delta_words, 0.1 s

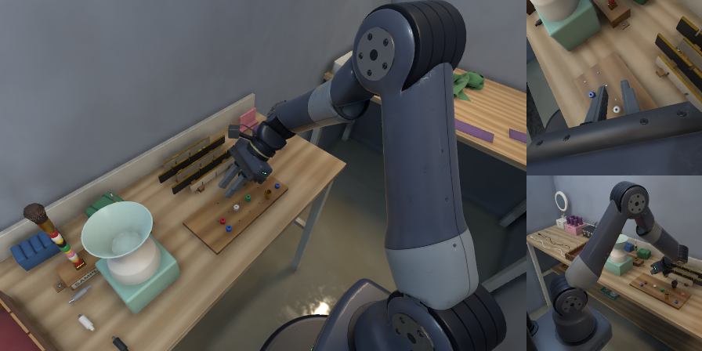R -46 561 467, -58 75 -32, -49 0 87, 23. Base. Camera 659, 6 73 68, 100 -8 0

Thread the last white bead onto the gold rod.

R right 43 down 18 away 9 cw 5 B500500500
